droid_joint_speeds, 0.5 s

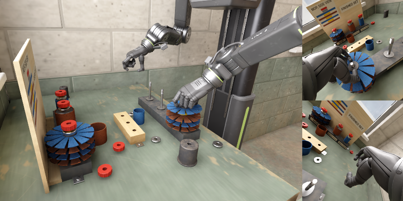R joints -23 23 -27 129 -22 -61 43, 351 -142 152, 18 0 -98, 98 -3 18, 26, tips 13 13 90, 13 66 91, 5 37 62, -8 34 55, -18 33 50. L joints 51 58 -123 124 -25 -50 127, 290 150 101, -3 -33 -94, -100 8 1, 16, tips 13 -19 91, 14 -58 93, 5 -38 53, -9 -36 47, -18 -35 42. Torso joints 933. Base. Camera 658 595 358, -44 -81 -39, -89 46 4

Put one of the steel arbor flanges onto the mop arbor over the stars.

[0.00, 0.00, 0.00, 0.00, 0.00, 0.00, 0.00, 0.68, 0.000, 0.000, 0.000, 0.000, 0.000, 0.000, 0.000, 0.000, 0.000, 0.000, 0.000, 0.000, 0.000, 0.000, 0.000, -0.32, 0.29, 0.02, 0.00, -0.36, -0.21, 0.29, 0.67, -0.001, 0.014, 0.001, -0.002, -0.016, 0.000, 0.000, 0.000, 0.011, 0.001, 0.003, 0.010, -0.001, 0.003, 0.007, 0.000, 0.000, 0.000, 0.000]
